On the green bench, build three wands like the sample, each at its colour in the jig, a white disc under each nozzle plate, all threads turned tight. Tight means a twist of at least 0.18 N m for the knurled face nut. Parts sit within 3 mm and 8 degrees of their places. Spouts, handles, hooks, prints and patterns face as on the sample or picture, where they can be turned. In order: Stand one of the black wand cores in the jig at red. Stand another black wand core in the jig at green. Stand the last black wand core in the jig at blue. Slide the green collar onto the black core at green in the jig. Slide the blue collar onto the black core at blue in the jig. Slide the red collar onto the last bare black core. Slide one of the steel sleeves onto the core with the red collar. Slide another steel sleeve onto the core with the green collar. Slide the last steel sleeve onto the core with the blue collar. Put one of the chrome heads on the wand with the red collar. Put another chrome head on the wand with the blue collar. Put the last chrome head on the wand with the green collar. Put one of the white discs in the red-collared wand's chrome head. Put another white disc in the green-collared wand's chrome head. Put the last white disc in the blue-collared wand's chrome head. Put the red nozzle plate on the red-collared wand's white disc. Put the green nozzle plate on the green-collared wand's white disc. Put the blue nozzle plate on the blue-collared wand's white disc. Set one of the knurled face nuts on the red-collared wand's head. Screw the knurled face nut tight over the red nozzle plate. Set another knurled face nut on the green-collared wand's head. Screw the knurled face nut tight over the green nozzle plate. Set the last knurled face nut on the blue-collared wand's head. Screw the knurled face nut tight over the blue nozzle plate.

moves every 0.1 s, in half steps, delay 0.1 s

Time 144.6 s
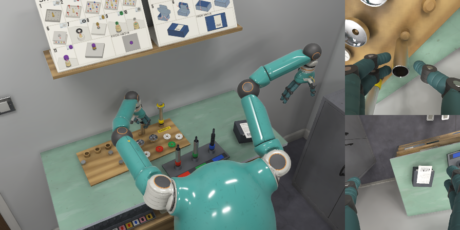C542 R639744549500600500404500473126t500425646i512574647m488574647e576720530 L452823589513597523412500548034t500526645i512475646m488475647e441762501

Lt500496500i500504500m500506499
Lt500494500i500506500m500506500
Lt500494500i500506500m500506500
Lt500495500i500505500m500505500
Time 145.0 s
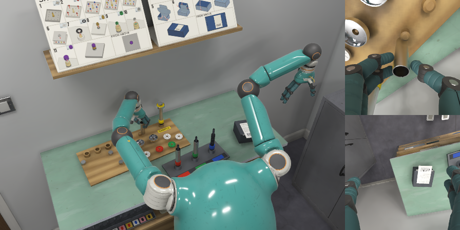C542 R639744549500600500404500473126t500425646i512574647m488574647e576720530 L452823589513597523412500548024t500521646i512479647m488481647e441762501

Lt500499500i500506500m500501500
Lt500495498i500503498m500504498
Lt500491496i500505497m500507497
Lt500489495i500506497m500508497
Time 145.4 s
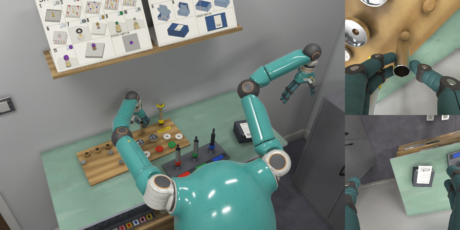C542 R639744549500600500404500473126t500425646i512574647m488574647e576720530 L452823589513597523412500548018t500518646i512483647m488484647e441762501

L500496500t500492497i500505498m500505498
L500478500i500506498m500506498
L503458499
L517446493t500492497
